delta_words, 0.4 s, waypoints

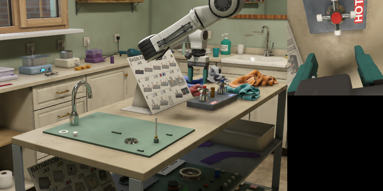R 265 379 1966, 0 100 1, 86 0 -51, 66. Base. Camera 529, 0 23 97, 100 0 0

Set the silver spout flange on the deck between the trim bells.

R left 84 down 14 near 121 tipnear 1 ccw 15
